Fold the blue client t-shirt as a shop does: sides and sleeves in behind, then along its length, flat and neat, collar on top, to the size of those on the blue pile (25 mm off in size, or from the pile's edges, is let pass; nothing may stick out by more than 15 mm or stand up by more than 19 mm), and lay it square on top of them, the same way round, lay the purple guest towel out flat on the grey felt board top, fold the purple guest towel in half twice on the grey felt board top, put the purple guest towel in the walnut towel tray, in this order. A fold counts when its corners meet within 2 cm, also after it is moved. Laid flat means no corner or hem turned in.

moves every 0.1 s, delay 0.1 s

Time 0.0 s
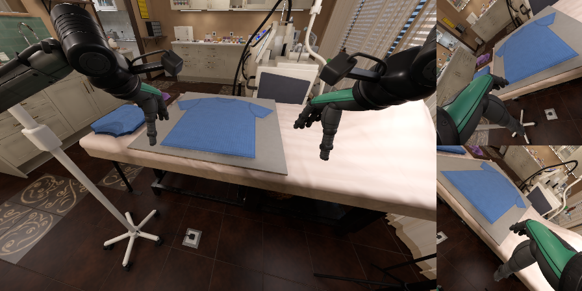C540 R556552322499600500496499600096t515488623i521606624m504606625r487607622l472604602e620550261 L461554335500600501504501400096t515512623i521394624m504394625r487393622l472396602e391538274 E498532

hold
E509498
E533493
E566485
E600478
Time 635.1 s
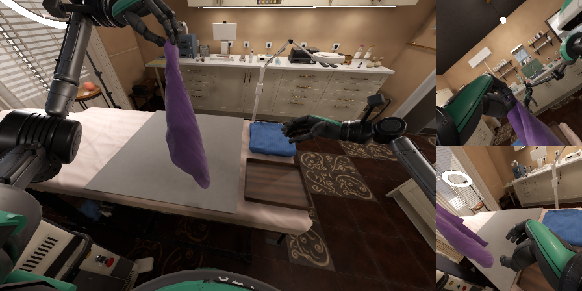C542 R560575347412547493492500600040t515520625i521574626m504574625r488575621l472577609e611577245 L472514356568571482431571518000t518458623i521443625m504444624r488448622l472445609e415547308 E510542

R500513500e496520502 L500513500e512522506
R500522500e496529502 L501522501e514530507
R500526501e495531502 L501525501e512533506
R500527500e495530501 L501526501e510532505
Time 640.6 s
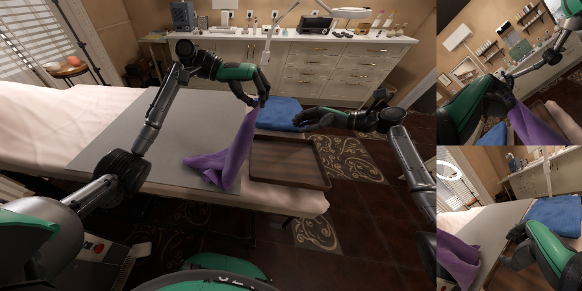C547 R574585356412547492491500600040t515520625i521574626m504574625r488575621l472577609e601579255 L527555341556582486421557520000t518458623i521443625m504445624r488448622l472446609e442576300 E510542

R499500500
hold
hold
hold
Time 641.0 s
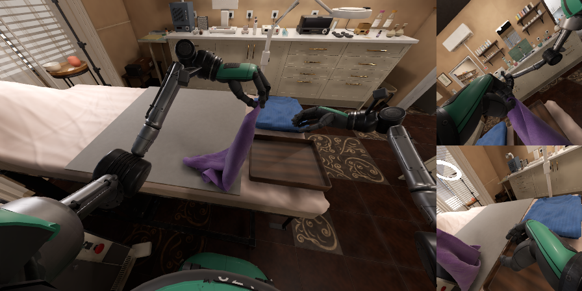C547 R573585356412547492491500600040t515520625i521574626m504574625r488575621l472577609e601579255 L527555341556582486421557520000t518458623i521443625m504445624r488448622l472446609e442576300 E510542

R496500501502498499500
R492500502504496498500
R486501503506494496500
R482501505508493495500t500499500m500501500r500501500
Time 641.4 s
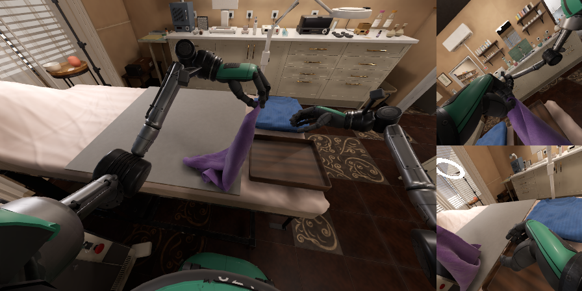C547 R571586357413549490487497599040t515520625i521574626m504574625r488575621l472577609e600579256 L527555341556582486421557520000t518458623i521443625m504445624r488448622l472446609e442576300 E510542

R478502506510491494500
R475503506511490493500i500501500l500501500
R474503506511489492500
R473503506511489492500
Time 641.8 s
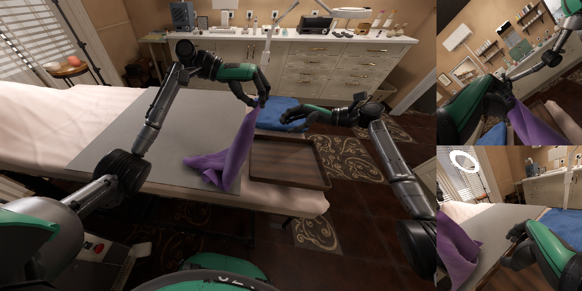C547 R562587359420558487473485595041t515519624i521575626m504575625r488576621l472577609e597579260 L527555341556582486421557520000t518458623i521443625m504445624r488448622l472446609e442576300 E510542

R473502507512489492500
R473503506512489492500t500499500m500501500r500501500
R474502506512489493500
R474503506511489493500i500501500l500501500
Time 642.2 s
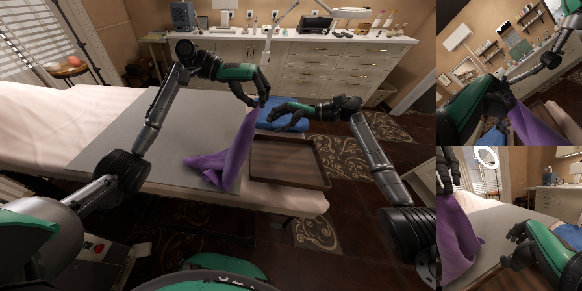C547 R551589362430570485456474586042t515518624i521575626m504576625r488576621l472578609e592578266 L527555341556582486421557520000t518458623i521443625m504445624r488448622l472446609e442576300 E510542

R474503506512489492500
R473503506512489492500t501499500
R473502506512489493500
R474503506511490493500t500499500r500501500
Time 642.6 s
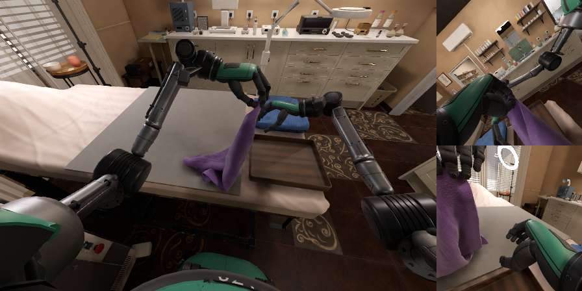C547 R540591365440579488440466572043t515518624i521576626m504576625r488577621l472579609e586576272 L527555341556582486421557520000t518458623i521443625m504445624r488448622l472446609e442576300 E510542

R476503505510491493500
R479503504509492494500
R485501503507493496500
R490501502505495497500
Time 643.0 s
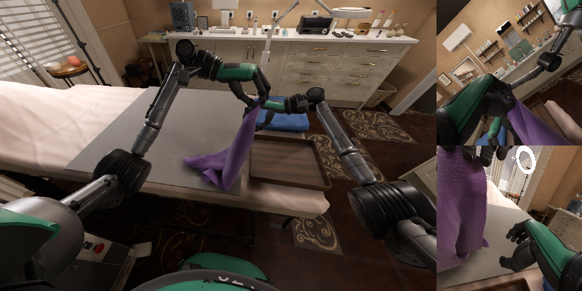C547 R531592367449586492428463559044t515517624i521576626m504576625r488577621l472579609e581574276 L527555341556582486421557520000t518458623i521443625m504445624r488448622l472446609e442576300 E510542

R494500501
hold
hold
hold
R499501500500499500500r500499500
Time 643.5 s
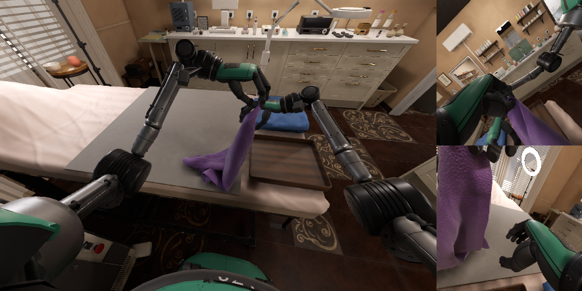C547 R529592367451587493426462555044t515517624i521576626m504576625r488577621l472579609e579573278 L527555341556582486421557520000t518458623i521443625m504445624r488448622l472446609e442576300 E510542

R496502501500498499500t500501500i500499500r500498500l501499500
R492504502500496499500t500505500i500497500m500499500
R489506502500495499500t500503500m500498500r500498500l500498500
R486507501499494499500t500503500m500499500r500498500l500498500
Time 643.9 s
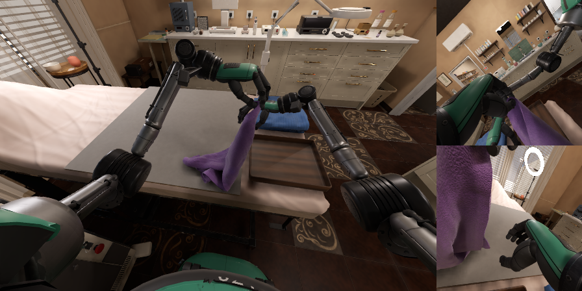C547 R527594368452587491423463552040t515520625i521574626m504576625r488576621l473578609e577572279 L527555341556582486421557520000t518458623i521443625m504445624r488448622l472446609e442576300 E510542

R485507501499492499500t501507499i500496499m500497500r500496500l500496500
R485508502500491499500t500503500i500497500m500496500
R485508501500491499500t500503500i500497500m500499500r500496500l500496500
R486509499499492499500t499500500i500499500m500498500r500498500l500498500
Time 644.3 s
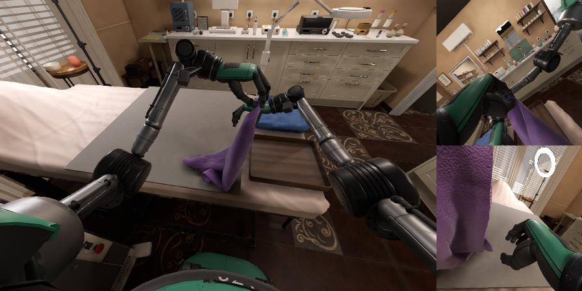C547 R521597368455588485417464543032t515524624i521571625m504572625r488572621l473574609e570567284 L527555341556582486421557520000t518458623i521443625m504445624r488448622l472446609e442576300 E510542

R487508496499494499500t500502500i500499500m500499500
R490507492500497499500t500507498i500496499m500497499
R493507487t500501500i500499500m500499500
R496505486t500497500m500499500
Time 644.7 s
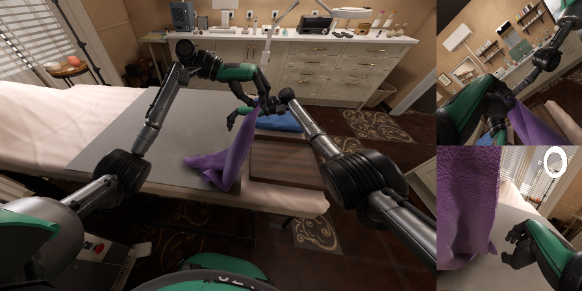C547 R516601366457588481414466537025t515528623i521568625m504570625r488570621l472572609e565563287 L527555341556582486421557520000t518458623i521443625m504445624r488448622l472446609e443576300 E510542

R497504486
R498502489i500501500
R499501492
R499500496
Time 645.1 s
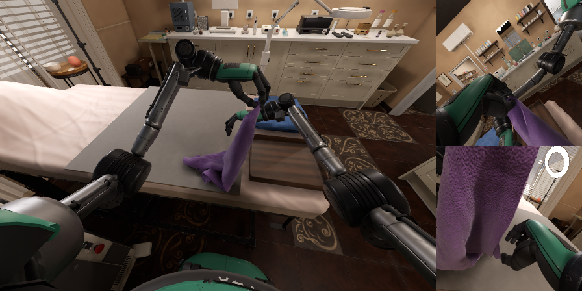C547 R515602361457588481414466538030t515524624i521569625m504570625r488570621l472572609e569572282 L527555341556582486421557520000t518458623i521443625m504445624r488448622l472446609e442576300 E510542

hold
hold
hold
hold
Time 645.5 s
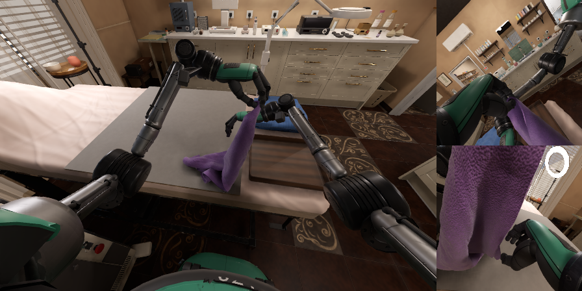C547 R515603360457588481414466538030t515524624i521569625m504570625r488570621l472572609e570573281 L527555341556582486421557520000t518458623i521443625m504445624r488448622l472446609e442576300 E510542

hold
hold
hold
hold
